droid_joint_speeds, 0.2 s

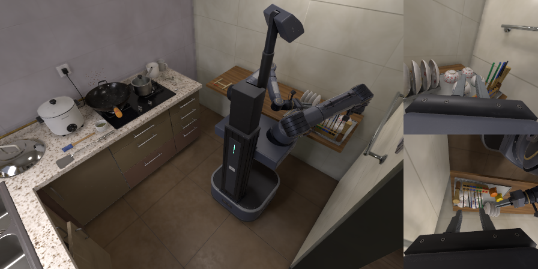R joints 2 -51 -21 119 -15 76 -41, 189 -372 1048, 53 13 -84, -24 97 0, 40. L joints -4 86 55 133 0 -88 112, 336 -184 903, 70 -71 -11, -70 -70 14, 22. Torso joints 421. Base. Camera -914 -439 1782, 49 50 -72, 69 -73 -3

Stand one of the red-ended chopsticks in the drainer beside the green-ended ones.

[0.00, 0.01, 0.02, -0.03, 0.01, 0.02, 0.01, 0.64, 0.64, -0.39, 0.45, 0.17, 0.71, 0.31, 0.18, 0.80, -0.009, 0.000, 0.000, 0.00]
